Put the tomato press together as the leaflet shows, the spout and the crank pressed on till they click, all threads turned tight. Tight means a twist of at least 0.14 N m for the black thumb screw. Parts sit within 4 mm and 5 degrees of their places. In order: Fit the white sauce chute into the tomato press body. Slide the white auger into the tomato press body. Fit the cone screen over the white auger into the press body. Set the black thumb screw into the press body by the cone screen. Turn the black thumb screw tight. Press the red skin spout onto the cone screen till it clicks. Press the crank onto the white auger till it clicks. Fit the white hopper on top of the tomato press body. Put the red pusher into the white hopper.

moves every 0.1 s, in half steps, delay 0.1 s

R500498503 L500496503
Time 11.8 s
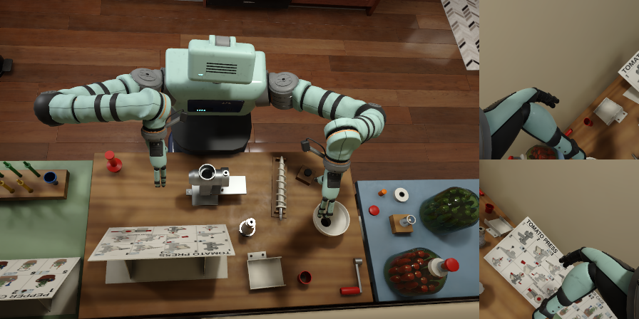C567 R481759339500600500506500400081t513490603i518589604m503590605e408738370 L588743317500600500494500600081t513510603i518411604m503410605e632742380

Lt500501500i500498500
Lt500507497i500492496m500495498
Lt500513493i500486493m500489494
Lt499517489i500482488m500482489
Lt499514489i500485489m500487490
Lt499509492i500490492m500491493
Li500493493m500494494
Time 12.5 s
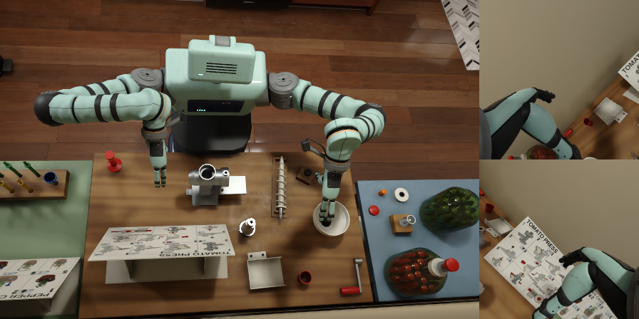C567 R481759339500600500506500400081t513490603i518589604m503590605e408738370 L588743317500600500494500600081t512527594i518396596m503395596e632742380

Lt501502498i500495495m500496497
Li500496496
Lt501501499i500497495
hold
Li500497496
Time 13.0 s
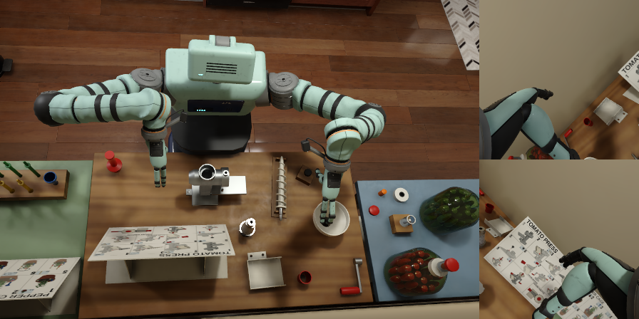C567 R481759339500600500506500400081t513490603i518589604m503590605e408738370 L588743317500600500494500600081t513531590i517390592m503390591e632742380

L499498501t500499501i500504502m500501501
L494510497t500496504i500503502
L489528488t500489507i500511506m500506502
L483550480t500498502i500503503m500504503
L476570473500498500500t500494504i500506504m500504502
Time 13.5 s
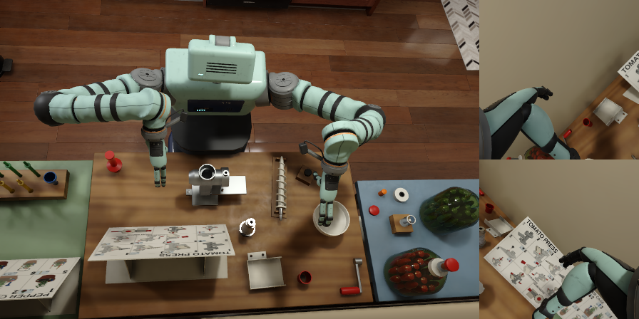C567 R481759339500600500506500400081t513490603i518589604m503590605e408738370 L587746315500600500494500600081t513527592i517393592m503391592e632743379

L472580466t500505496i500498499m500498500
L471584464t500499501i500502501m500501501
L471584464t500483508i500513505m500508503
L472586466499498501500t500501500i500499499m500501501
L472586466t500505497
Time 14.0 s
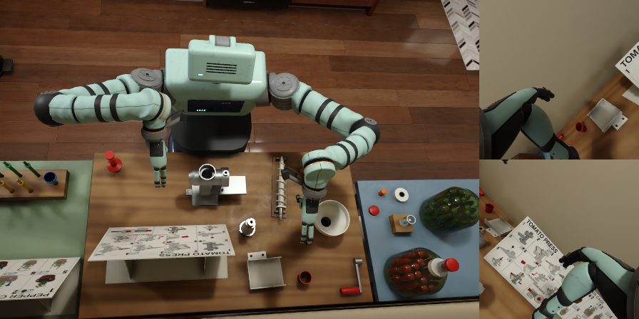C567 R481759339500600500506500400081t513490603i518589604m503590605e408738370 L579771304500600501493499600081t513519598i517403598m503398596e631756371

L471586464499498499500t500509495
L471586464499498499500
L471586464t500501499
L472584466499498501500e472560468
L472586466
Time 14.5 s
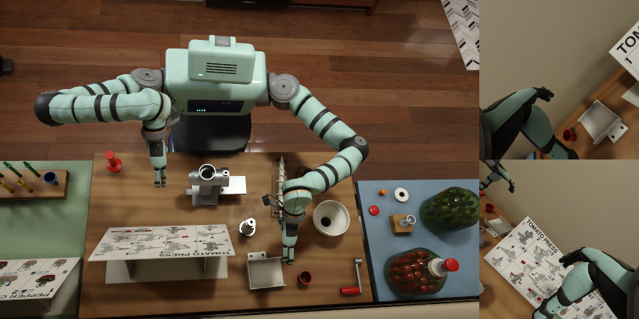C567 R481759339500600500506500400081t513490603i518589604m503590605e408738370 L571796293500600501491500600081t513526593i518395594m503395595e625770362

L472586466
L474588464
L474586464497498500500
L474584467
L478576471500498500500
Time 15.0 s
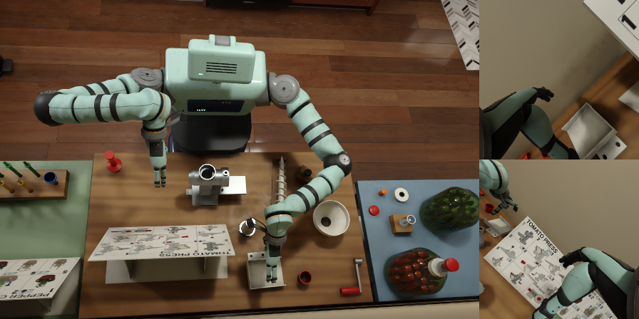C567 R481759339500600500506500400081t513490603i518589604m503590605e408738370 L564819284500600500490500599081t513527593i518395594m503395595e618782357

R500496503 L482564478
L488546484
L493528490
L496514496
L500506500
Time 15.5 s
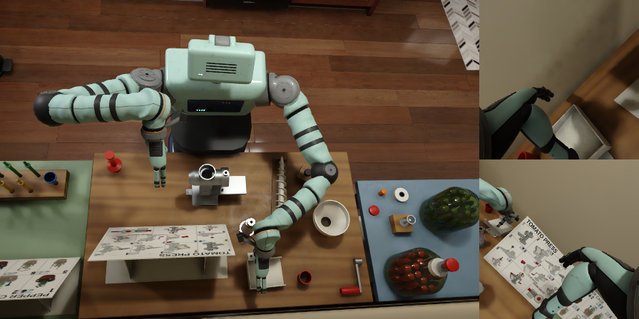C567 R480759339500600500506500400081t513490603i518589604m503590605e408737371 L560835278500600501489499599081t513527593i518395594m503395595e610791354

L500502503
L499502501
hold
L501500501
L501500501
